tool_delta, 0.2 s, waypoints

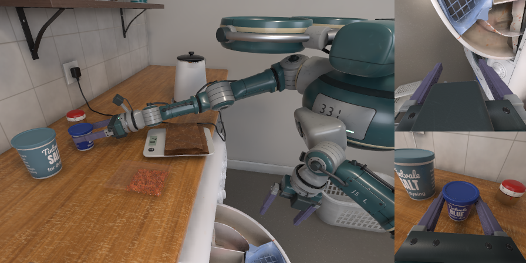R -356 351 600, -96 23 -12, -12 0 99, 61. L 230 478 403, -12 97 21, -96 -17 23, 80. Camera 1322, 1 49 87, 100 -2 0

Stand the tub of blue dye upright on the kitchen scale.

R500500500500500500497
